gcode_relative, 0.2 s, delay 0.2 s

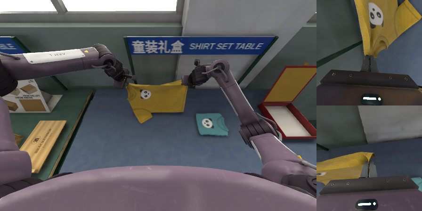R 648 -186 256, 59 4 -81, 0 -100 -4, 2. L 646 208 259, 47 0 -89, -84 31 -44, 3. Base. Head 0 54. Camera 130 0 740, 58 0 -82, 0 -100 0

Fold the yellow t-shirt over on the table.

T1 G91 G1 X7.9 Y0.0 Z15.6 A1.3 B0.1 C0.0 S0.0
T2 G91 G1 X8.2 Y-0.1 Z16.0 A-0.1 B-0.7 C0.0 S4.8
